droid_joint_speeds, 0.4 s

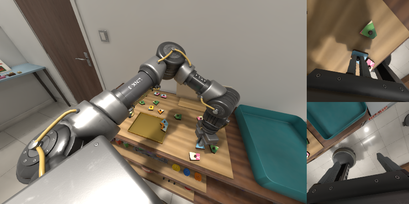R joints -17 138 27 111 -72 43 137, 421 -427 321, 0 0 -100, 0 -100 0, 110. L joints 107 4 -116 101 -63 12 -40, 486 50 62, 0 0 -100, -72 -70 0, 11. Torso joints 660. Base. Head 41 39. Camera 115 55 567, 59 50 -64, 65 -76 0

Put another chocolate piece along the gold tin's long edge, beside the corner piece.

[0.01, 0.00, 0.00, 0.00, 0.00, 0.00, 0.00, 0.00, 0.02, 0.18, 0.09, 0.12, -0.11, -0.02, 0.64, 0.92, 0.000, 0.000, 0.000, 0.000, 0.00, 0.00]
